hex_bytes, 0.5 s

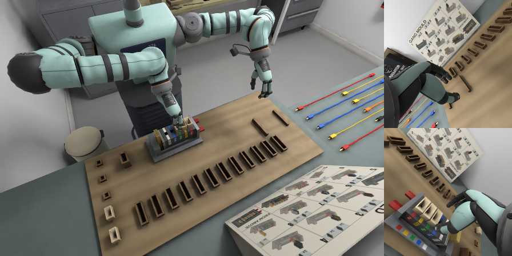R -59 510 399, 0 100 1, 45 1 -89, 32, tips 13 8 104, 12 70 106, 6 36 57. L 237 481 518, 0 100 0, -45 -1 89, 35, tips 12 -16 104, 18 -63 106, 4 -64 106. Camera 646, 0 81 59, 100 1 0

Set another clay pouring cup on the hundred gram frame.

34CA677A98008008009058008008008008008008007FF81B8067FE7FF8008008008F0800800800800800800800800800
